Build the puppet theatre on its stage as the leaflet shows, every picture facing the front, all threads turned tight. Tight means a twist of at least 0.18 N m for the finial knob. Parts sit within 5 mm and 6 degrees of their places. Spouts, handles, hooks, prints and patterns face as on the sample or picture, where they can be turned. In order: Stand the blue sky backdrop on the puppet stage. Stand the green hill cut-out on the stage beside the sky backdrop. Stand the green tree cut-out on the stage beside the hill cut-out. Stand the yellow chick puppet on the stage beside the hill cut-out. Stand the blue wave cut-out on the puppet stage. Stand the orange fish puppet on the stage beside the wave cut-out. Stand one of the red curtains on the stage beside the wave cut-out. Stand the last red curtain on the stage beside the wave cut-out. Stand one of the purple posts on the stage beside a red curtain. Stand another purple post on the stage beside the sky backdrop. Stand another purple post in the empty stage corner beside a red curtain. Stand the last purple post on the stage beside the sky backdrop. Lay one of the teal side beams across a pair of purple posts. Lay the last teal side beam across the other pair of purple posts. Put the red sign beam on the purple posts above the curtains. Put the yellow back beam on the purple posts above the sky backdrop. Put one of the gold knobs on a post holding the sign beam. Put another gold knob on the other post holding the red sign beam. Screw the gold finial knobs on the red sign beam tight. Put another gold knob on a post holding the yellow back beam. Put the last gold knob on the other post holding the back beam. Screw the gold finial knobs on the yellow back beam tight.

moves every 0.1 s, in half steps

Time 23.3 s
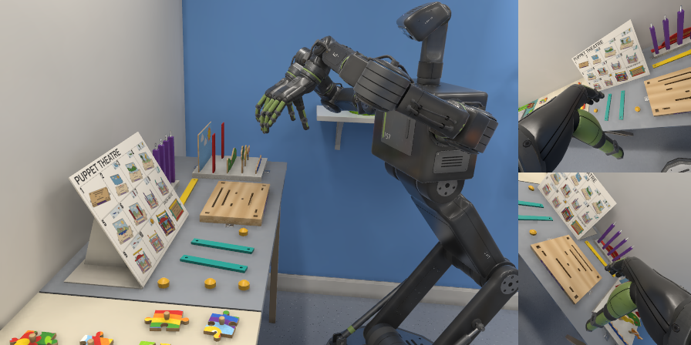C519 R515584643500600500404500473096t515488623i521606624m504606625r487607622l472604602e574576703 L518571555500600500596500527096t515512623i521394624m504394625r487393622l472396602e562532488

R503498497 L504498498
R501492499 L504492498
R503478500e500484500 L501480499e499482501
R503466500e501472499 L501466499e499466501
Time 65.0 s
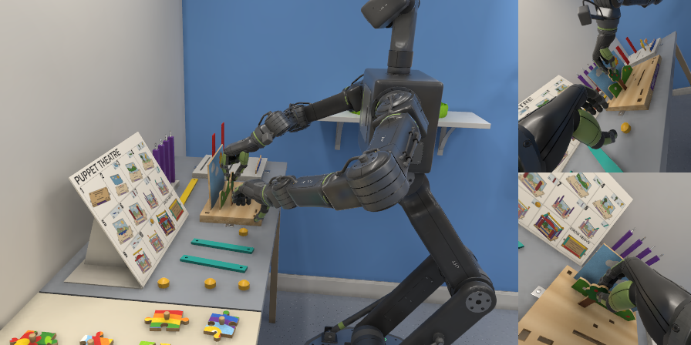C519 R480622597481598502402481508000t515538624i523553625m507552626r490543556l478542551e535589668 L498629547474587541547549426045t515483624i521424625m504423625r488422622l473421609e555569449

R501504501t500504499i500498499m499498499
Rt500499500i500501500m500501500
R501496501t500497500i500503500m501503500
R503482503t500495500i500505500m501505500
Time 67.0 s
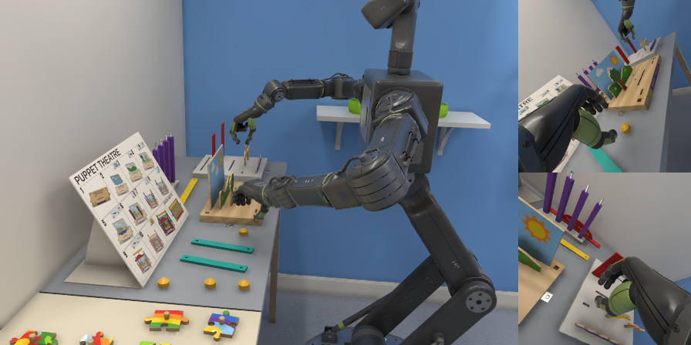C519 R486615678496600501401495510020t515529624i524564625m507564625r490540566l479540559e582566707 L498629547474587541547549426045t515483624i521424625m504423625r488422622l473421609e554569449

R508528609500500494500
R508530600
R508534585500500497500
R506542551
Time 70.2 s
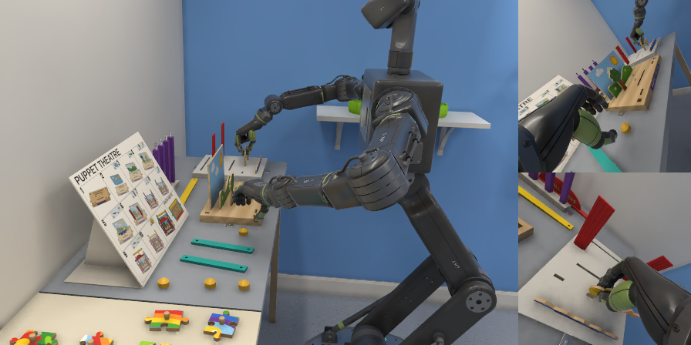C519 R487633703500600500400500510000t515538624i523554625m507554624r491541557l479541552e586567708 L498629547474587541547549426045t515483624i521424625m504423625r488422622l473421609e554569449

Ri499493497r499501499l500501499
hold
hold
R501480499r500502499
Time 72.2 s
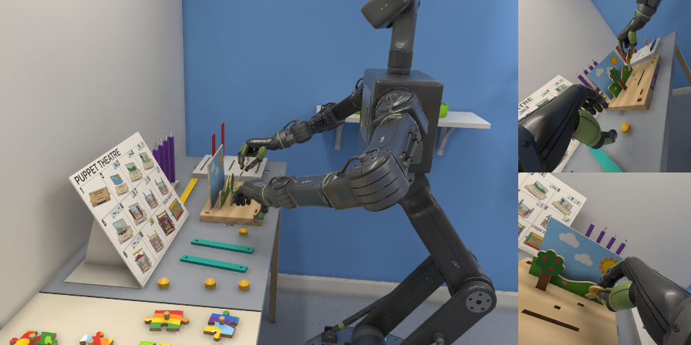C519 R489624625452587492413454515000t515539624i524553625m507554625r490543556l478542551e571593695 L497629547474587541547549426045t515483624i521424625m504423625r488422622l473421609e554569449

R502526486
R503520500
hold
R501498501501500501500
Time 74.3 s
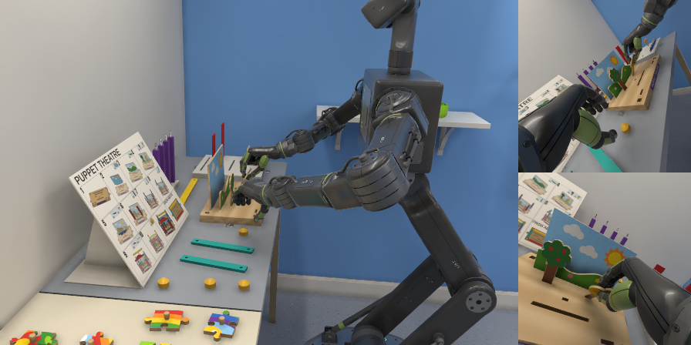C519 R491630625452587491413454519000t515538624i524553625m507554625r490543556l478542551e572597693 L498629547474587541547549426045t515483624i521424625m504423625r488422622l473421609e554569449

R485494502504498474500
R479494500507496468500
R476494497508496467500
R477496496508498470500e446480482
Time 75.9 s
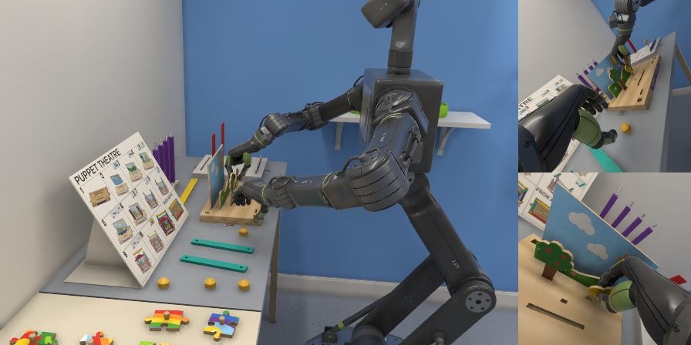C519 R483631624488599500402488514007t515535624i524557625m507557625r490543556l478542551e554592686 L498629547474587541547549426045t515483624i521424625m504423625r488422622l473421609e555569449

R503464505i500509500r500496503l501497503
R507450525t500496500r500499505l500498505
R514444547500500497500i500501500r500499504
R522450578500498494500r500501505l500500502
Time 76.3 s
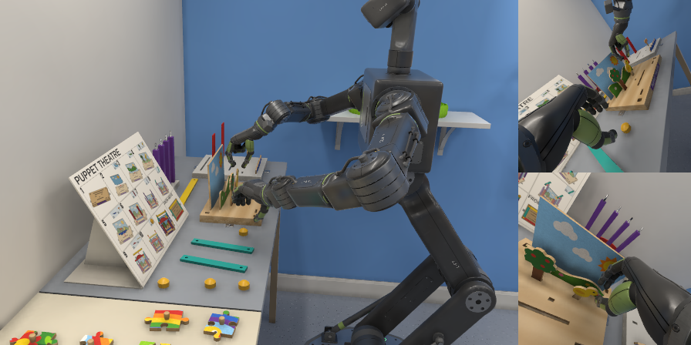C519 R484620631489599500402489514019t515530624i524564625m507564625r490541561l478539556e556586691 L497629547474587541547549426045t515483624i521424625m504423625r488422622l473421609e555569449

R528460602l501500502e572444564
R528474613498498496500r500500503e586438563
R530484614500498494500r500500502l500500502
R530492617500498494500l500500502
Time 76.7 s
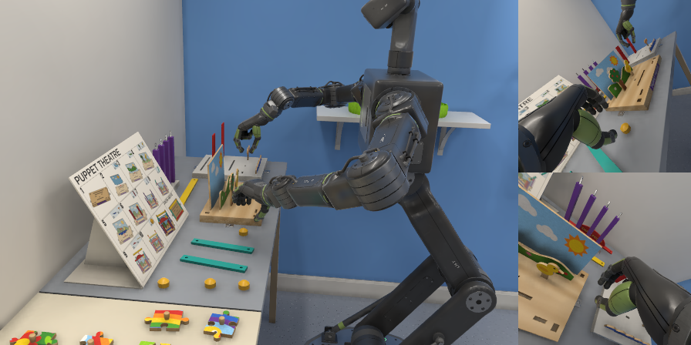C519 R491616657492600500401493512019t515530624i524564625m507564625r490541565l478539558e574574704 L498629547474587541547549426045t515483624i521424625m504423625r488422622l473421609e555569449

R528498616500498494500r500499501
R528506616500498494500r500499501
R528516613501498496500
R527534609501500496500
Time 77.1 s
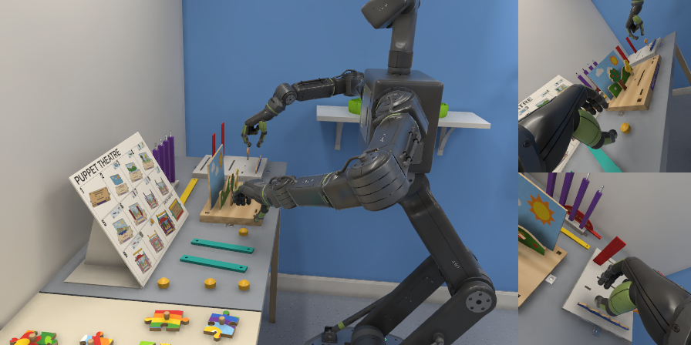C519 R497619682497600500401497511019t515530624i524564625m507564625r490540566l478539559e592562709 L498629547474587541547549426045t515483624i521424625m504423625r488422622l473421609e554569449

R525552599501500496500
R520562587501500496500
R517566571500500497500
R511564542
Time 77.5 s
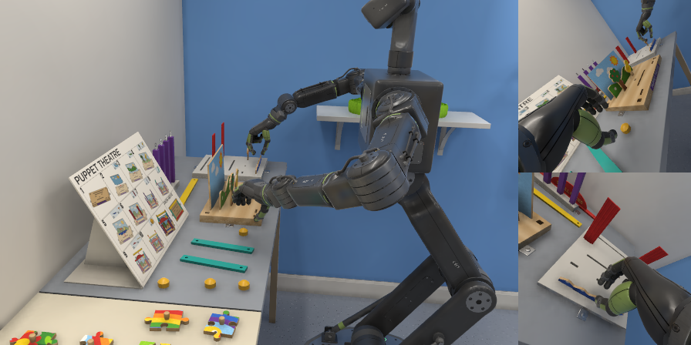C519 R501633700500600500401500511019t515530624i524564625m507564625r490540566l478539559e597560709 L498629548474587541547549426045t515483624i521424625m504423625r488422622l473421609e554569449

R507560517501500499500
R501548501
R501536499
R501516499
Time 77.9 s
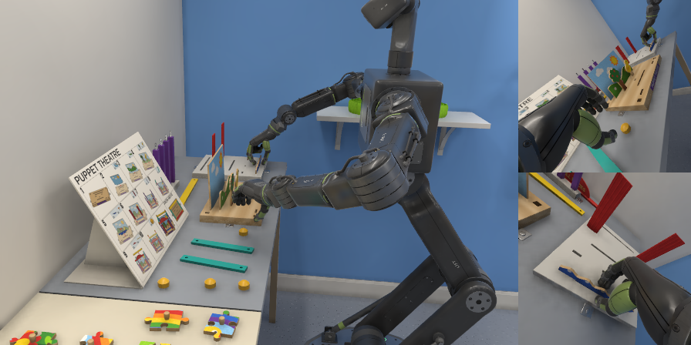C519 R501643701500600500401500510019t515530624i524564625m507564625r490540566l478539559e595564709 L498629547474587541547549426045t515483624i521424625m504423625r488422622l473421609e554569449

hold
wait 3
R500498497
hold
R500496497
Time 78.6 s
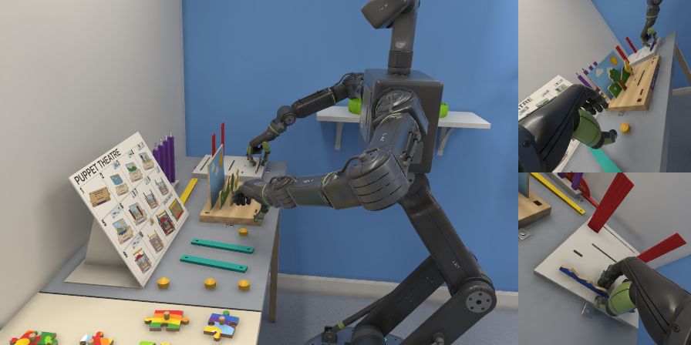C519 R501643701500600500401500510019t515530624i524564625m507564625r490540566l478539559e594564709 L498629547474587541547549426045t515483624i521424625m504423625r488422622l473421609e554569449

hold
hold
hold
Rt500504500i500495500m500495500
hold
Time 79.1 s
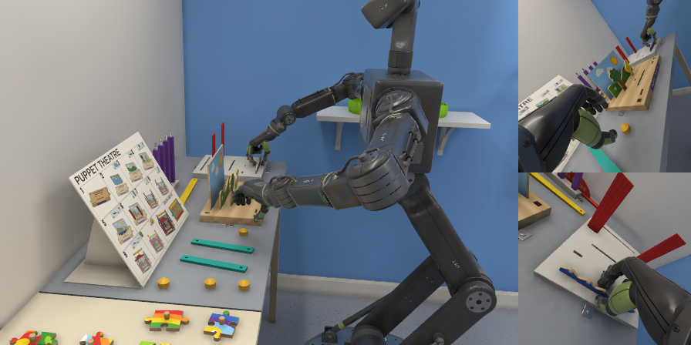C519 R501643701500600500401500510015t515532624i524562625m507562625r490540566l478539559e594564709 L498629547474587541547549426045t515483624i521424625m504423625r488422622l473421609e554569449

Rt500504500i500495500m500495500
Rt500503500i500495500m499495500
Rt500503500i500495500m500495500
Rt500503500i500494500m500495500
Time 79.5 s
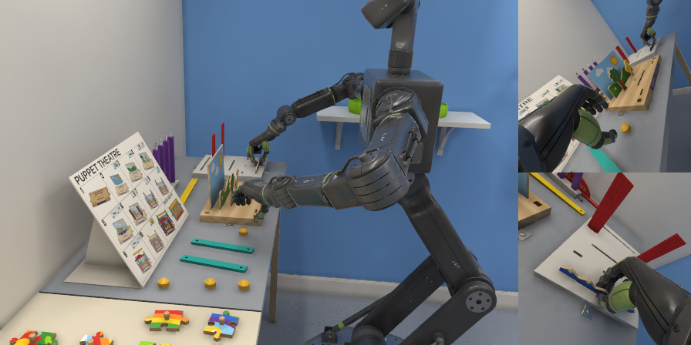C519 R501643701500600500401500510005t515536624i524555626m506555625r490540566l478539559e594564709 L498629547474587541547549426045t515483624i521424625m504423625r488422622l473421609e554569449

Rt500504500i500494500m500495500
Rm500496500
Rt500505498i499497498m499497498
Rt501511496i498495497m499495497r500500497l500500498
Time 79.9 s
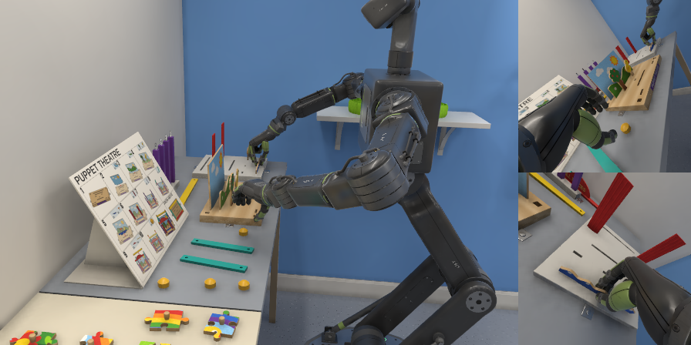C519 R501643701500600500401500510002t515536624i524553626m506553626r490540566l478539559e594564709 L498629547474587541547549426045t515483624i521424625m504423625r488422622l473421609e554569449

Rt502516494i497493497m499494496l501500497
Ri498493497r500500497
Ri498492497m500492496r500500497l501501498
Rr500500497l501501498
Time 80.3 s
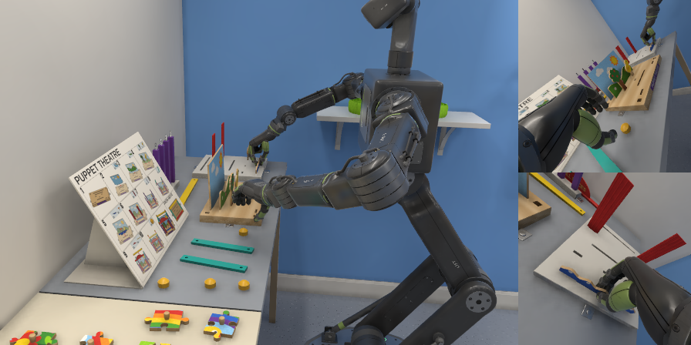C519 R501643701500600500401500510000t515538624i524553625m507553625r490540562l479540556e594564709 L498629547474587541547549426045t515483624i521424625m504423625r488422622l473421609e554569449

Rr500500497l500500498
Rt501514495r500500497l500500498
hold
R504488498r500501498l500501498
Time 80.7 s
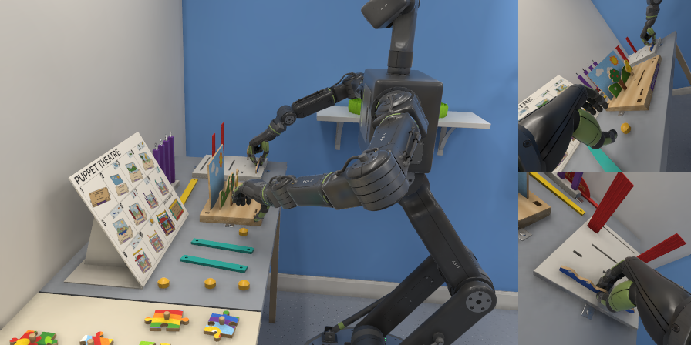C519 R501643701500600500401500510000t515538624i524553625m507553625r491540559l479540553e594564709 L498629548474587541547549426045t515483624i521424625m504423625r488422622l473421609e554569449

R504472498
R501462490
R501462474500500503500r499501499l500501499
R500470449499500507500
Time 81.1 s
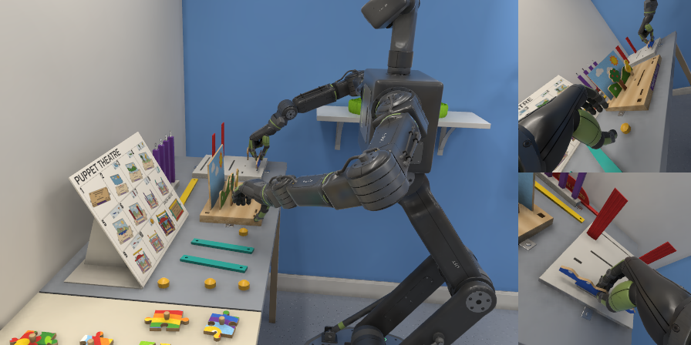C519 R501636697498600500401498511000t515538624i524553625m507553625r490541557l478541552e596562709 L498629548474587541547549426045t515483624i521424625m504423625r488422622l473421609e554569449

R499482419499500513500
R499490395498502514500r500501499
R497492385498502514500
R495492381500502516500
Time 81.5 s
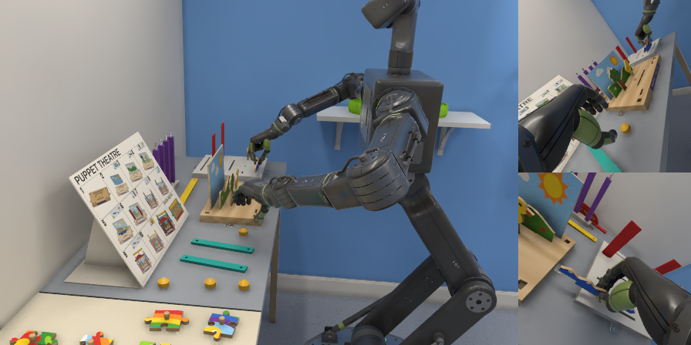C519 R500634674488599499401488511000t515538624i524553625m507553625r490542556l478542551e594564709 L498629547474587541547549426045t515483624i521424625m504423625r488422622l473421609e554569449

R497492380498502517500e458544490
R497492380498500517500
R495492381498500517500
R498494381498502517500
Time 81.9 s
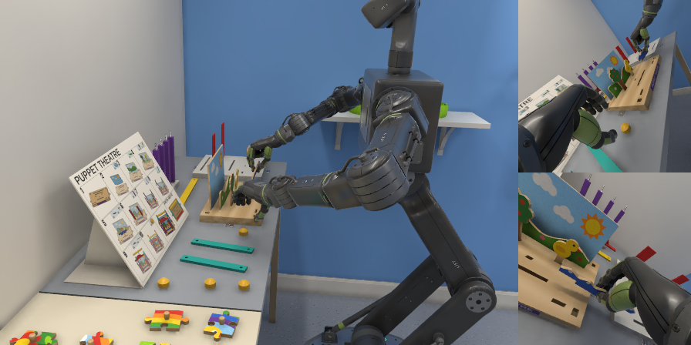C519 R498632647475597498404475513000t515538624i524553625m507553625r490542556l478542551e584577705 L498629547474587541547549426045t515483624i521424625m504423625r488422622l473421609e554569449

R497492383500502516500
R497494383500502516500
R497494383498502517500e433588428
R499496392500500516500
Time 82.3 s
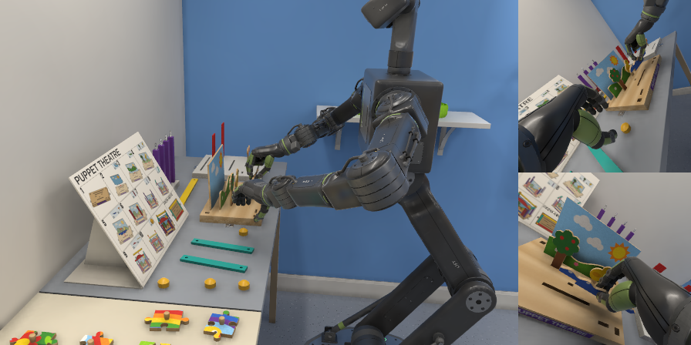C519 R497631621463593498408463514000t515538624i524553625m507553625r490542556l478542551e570597692 L498629547474587541547549426045t515483624i521424625m504423625r488422622l473421609e554569449

R497500409499500513500
R499512438499500507500
R501524472499500504500
R501524496
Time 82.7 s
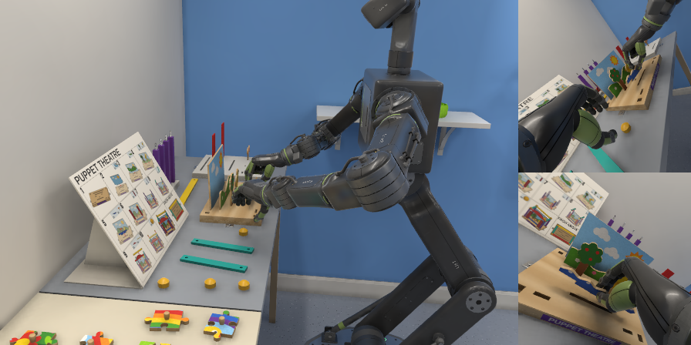C519 R496635610458591498410459515000t515538624i524553625m507553625r490542556l478542551e564608681 L498629547474587541547549426045t515483624i521424625m504423625r488422622l473421609e554569449

R503512503
hold
hold
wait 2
R502498504
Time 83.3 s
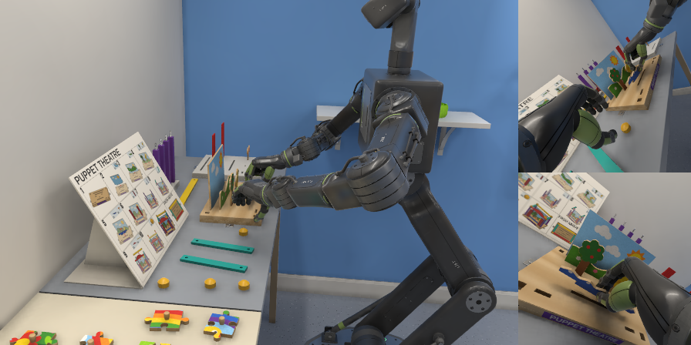C519 R496635610458591497410459515000t515538624i524553625m507553625r490542556l478542551e565608681 L498629547474587541547549426045t515483624i521424625m504423625r488422622l473421609e554569449

hold
hold
hold
R506508500501502501500
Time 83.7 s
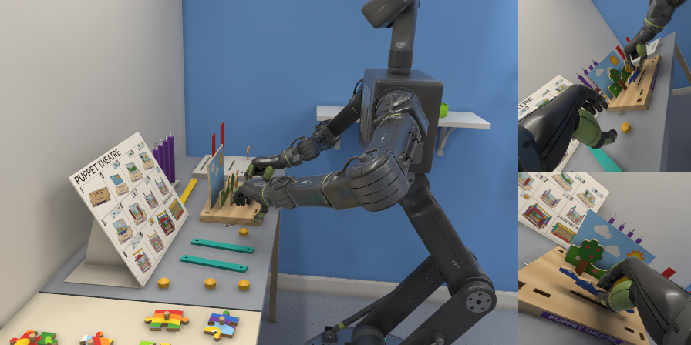C519 R496636611458591498410459515000t515538624i524553625m507553625r490542556l478542551e565608681 L498629547474587541547549426045t515483624i521424625m504423625r488422622l473421609e554569449

R508516499503502503500
R510512501
R510504501e499498501
R508502499500500497500
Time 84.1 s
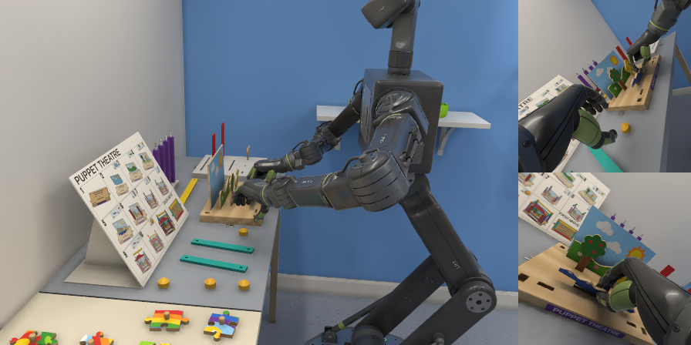C519 R498638610457590499411458515000t515538624i524553625m507553625r490542556l478542551e566609681 L498629547474587541547549426045t515483624i521424625m504423625r488422622l473421609e554569449

R504500501499500492500
R497498503497498482500
R493498505496498475500
R492500506497496473500
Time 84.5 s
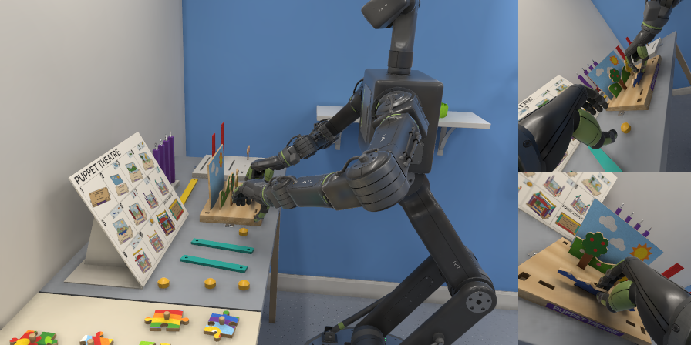C519 R497639611471596497405472514000t515538624i524552625m507553625r490542556l478542551e563607681 L498629547474587541547549426045t515483624i521424625m504423625r488422622l473421609e554569449

R493500505498496475500t503515495r500501499
R493500505499498483500
R493502505501498490500
R496506502505498494500
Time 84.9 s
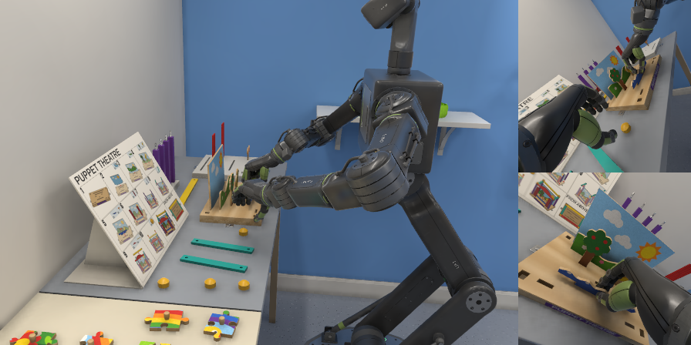C519 R496639611483598497402483512000t516538624i524553625m507553625r490543556l478542551e560605681 L498629547474587541547549426045t515483624i521424625m504423625r488422622l473421609e554569449

R497510500508500497500
R497506500507500498500
hold
R501498501
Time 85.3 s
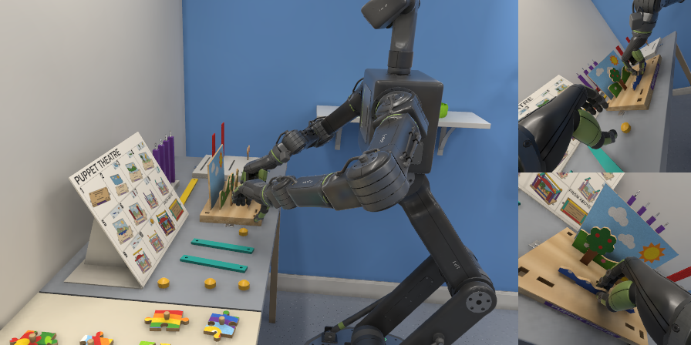C519 R495641611484599501402484511000t516538624i524553625m507553625r490543556l478542551e558605679 L498629547474587541547549426045t515483624i521424625m504423625r488422622l473421609e554569449

hold
Rt501511496i499495498m499494497
R501502501t500504499i500498499m500498499
R501504501t500499500i500501500m500501500
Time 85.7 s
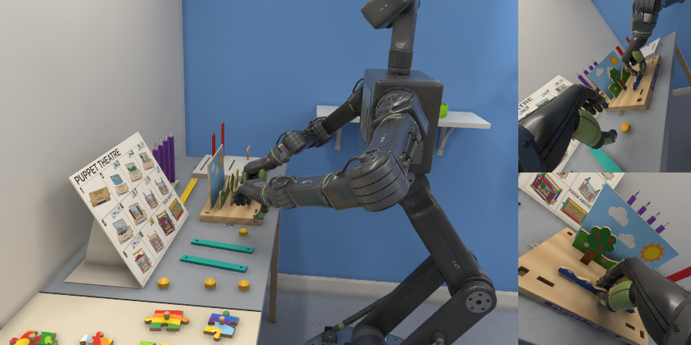C519 R495641611484599500402484511001t516537624i525553626m507554626r490543556l478542551e558605679 L498629547474587541547549426045t515483624i521424625m504423625r488422622l473421609e554569449

Rt500497500i500503500m500503500
R501496501t500495500i500505500m500505500
R504482501t500490500i499511500m500511500r500498504l500499501
R503464505t500494500i499509500m499509500r500499504l500498505e489484506
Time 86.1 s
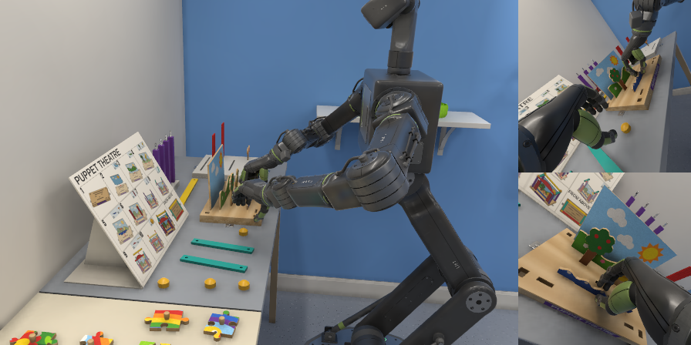C519 R496639611484599500402484511017t516530624i524561626m507562626r490542558l478541552e558605679 L498629547474587541547549426045t515483624i521424625m504423625r488422622l473421609e554569449

R502452525t499498500m499505500r500498507l500499504e496470523
R501450554i500501500l500499503
R498454584500500497500r500500503l500500502
R497462606500500494500r500500502
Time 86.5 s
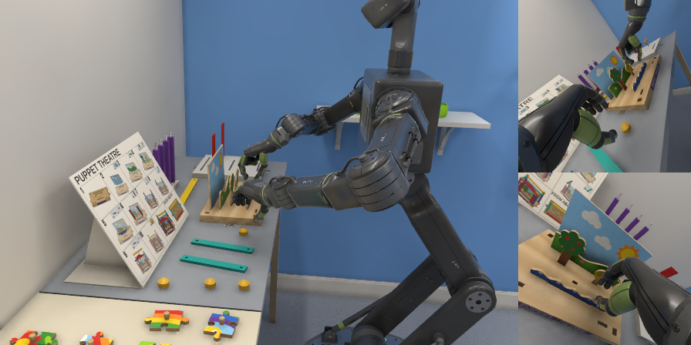C519 R495629625485599501402486511020t515530624i524564626m506565626r490541563l478540556e561597688 L497629547474587541547549426045t515483624i521424625m504423625r488422622l473421609e554569449

R496470616500500494500r500500502l501500502
R495476621500500494500
R495486621500500494500r500500502l500500502e570422557
R496492619l500500502
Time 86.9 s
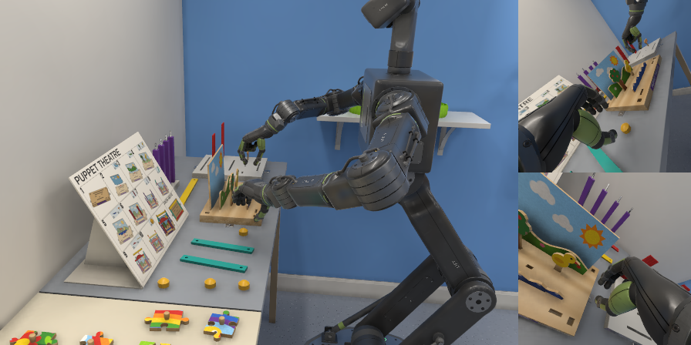C519 R493625652490599500401490511020t515530624i524564626m506565626r490541566l478540559e576581702 L498629547474587541547549426045t515483624i521424625m504423625r488422622l473421609e554569449

R495494621500500497500
R495496618500498494500
R496498619500498494500
R495498621501500496500
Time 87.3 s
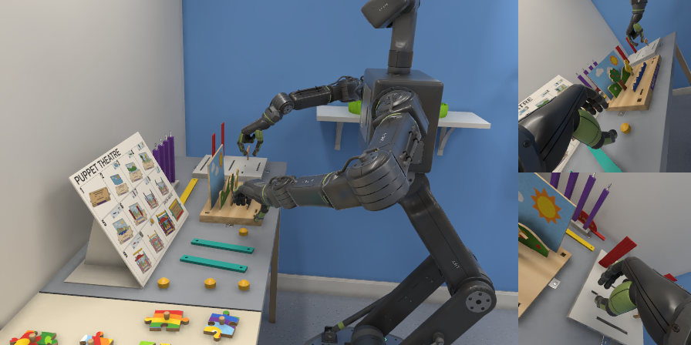C519 R492625679494600500401494510020t515530624i524564626m506565626r490541566l478540560e588568708 L498629547474587541547549426045t515483624i521424625m504423625r488422622l473421609e554569449

R493498619501500496500
R495496618501500496500
R495496618501500496500
R495498618501500496500
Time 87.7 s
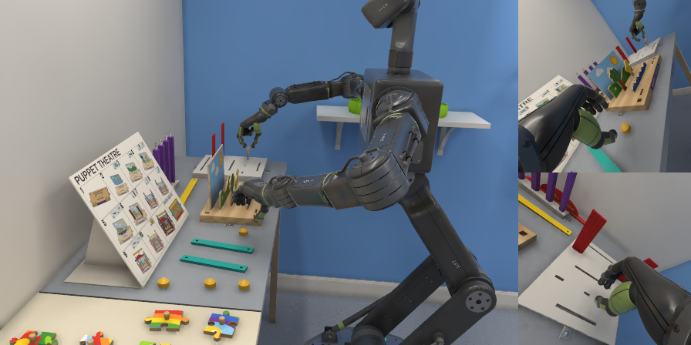C519 R491625706498600500401498511020t515530624i524564626m506565626r490541566l478540560e591565709 L498629547474587541547549426045t515483624i521424625m504423625r488422622l473421609e554569449

R496500611501500496500
R496506595500500497500
R498526562
R500544527
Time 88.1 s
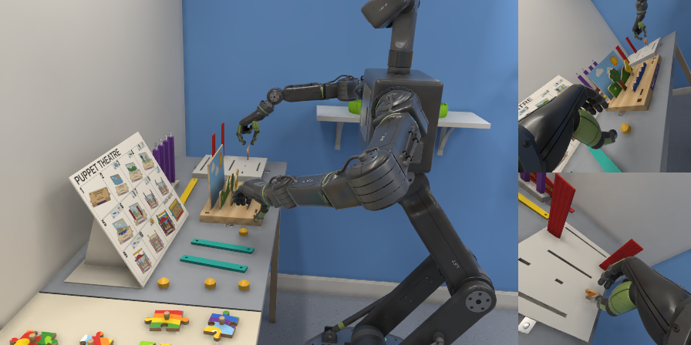C519 R490629724500600500401500511020t515530624i524564626m506565626r490541566l478540560e588568708 L498629548474587541547549426045t515483624i521424625m504423625r488422622l473421609e554569449

R502546507
R501536499
R503518497501500499500
hold
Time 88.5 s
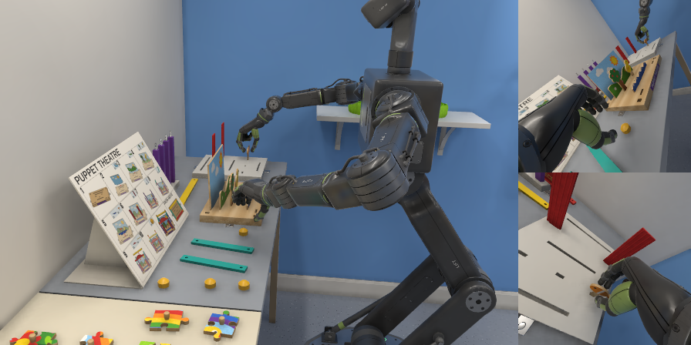C519 R490636724500600500401500511020t515530624i524564626m506565626r490541566l478540560e586571707 L498629548474587541547549426045t515483624i521424625m504423625r488422622l473421609e554569449

hold
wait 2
R500496497
R501496496
hold
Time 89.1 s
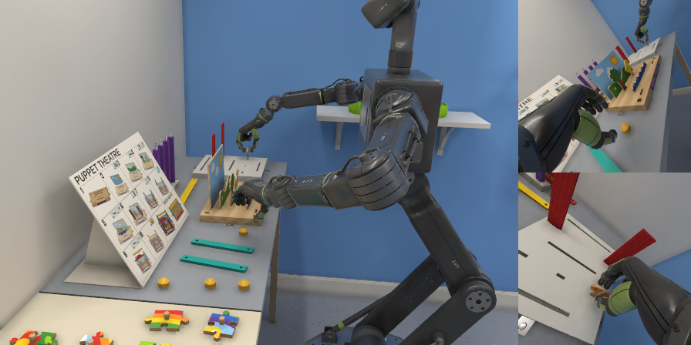C519 R490636724500600500401500510020t515530624i524564626m506565626r490541566l478540560e586571707 L498629548474587541547549426045t515483624i521424625m504423625r488422622l473421609e554569449

hold
hold
Rt500504500i500495500m500495500
hold
Rt500504500i500494500m500494500
